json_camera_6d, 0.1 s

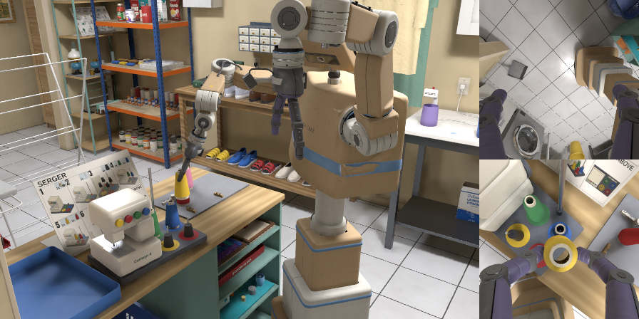R -217 60 1641, -40 84 36, 5 -37 93, 32, tips 0 -23 145, 0 26 147. L 94 -40 888, 2 93 37, -23 -36 91, 126, tips 0 75 146, 0 -74 147. Base. Camera 906, -2 -93 -37
{"right": {"position": [-0.217, 0.060, 1.641], "rotation": [-0.914, -0.392, -0.105, 0.052, -0.371, 0.927], "gripper": 0.032, "thumb": [0.000, -0.023, 0.145], "index": [0.000, 0.026, 0.147]}, "left": {"position": [0.094, -0.040, 0.888], "rotation": [-0.973, 0.102, -0.207, -0.230, -0.356, 0.906], "gripper": 0.126, "thumb": [0.000, 0.075, 0.146], "index": [0.000, -0.074, 0.147]}, "base": [0.000, 0.000, 0.000]}

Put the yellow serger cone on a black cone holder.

{"right": {"position": [-0.231, 0.087, 1.597], "rotation": [-0.911, -0.363, -0.197, -0.057, -0.363, 0.930], "gripper": 0.018, "thumb": [0.000, 0.007, 0.131], "index": [0.000, -0.020, 0.121]}, "left": {"position": [0.094, -0.040, 0.889], "rotation": [-0.973, 0.102, -0.207, -0.230, -0.356, 0.906], "gripper": 0.126, "thumb": [0.000, 0.075, 0.146], "index": [0.000, -0.074, 0.147]}, "base": [0.000, 0.000, 0.000]}
